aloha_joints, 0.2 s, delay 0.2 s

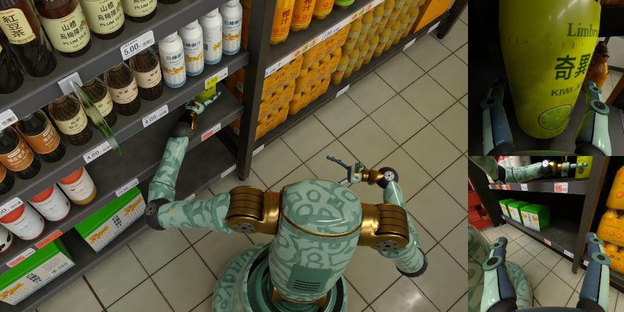R joints 13 33 -7 115 112 -71 12, 350 -72 546, 2 100 -10, 100 -2 -2, 83, tips 0 -49 96, 0 49 97. L joints 15 57 5 104 90 -8 57, 541 338 630, 97 -23 -3, -23 -97 0, 83, tips 0 50 96, 0 -49 97. Torso joints 19. Camera -265 187 1845, 44 2 -90, 12 -99 3
[0.261, 0.987, 0.090, 1.818, 1.572, -0.146, 0.995, 1.00, 0.000, 0.050, 0.096, 0.000, -0.049, 0.097, 0.222, 0.574, -0.119, 2.014, 1.959, -1.237, 0.218, 1.00, 0.000, -0.049, 0.096, 0.000, 0.049, 0.097, 0.019]

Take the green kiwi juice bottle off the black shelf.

[0.352, 0.959, 0.034, 1.777, 1.502, -0.174, 1.040, 1.00, 0.000, 0.050, 0.096, 0.000, -0.049, 0.097, 0.221, 0.574, -0.118, 2.015, 1.960, -1.237, 0.219, 1.00, 0.000, -0.049, 0.096, 0.000, 0.049, 0.097, 0.019]
